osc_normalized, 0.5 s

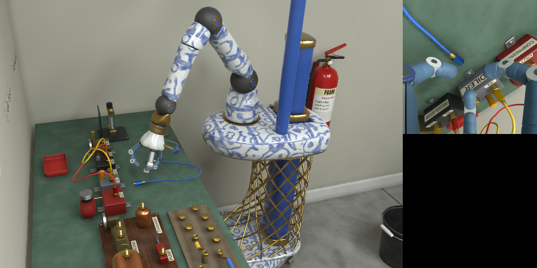R 500 234 890, 37 20 -91, 79 45 42, 38, tips 0 -27 133, 23 13 133, -23 14 133. Base. Camera 600 1526 1750, -21 -85 -48, -97 22 2

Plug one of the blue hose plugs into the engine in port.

[0.018, -0.015, -0.050, -0.213, 0.102, 0.504, 0.47, 0.000, 0.000, 0.000, 0.000, 0.000, 0.000, 0.000, 0.000, 0.000, 0.000, 0.000, 0.000]
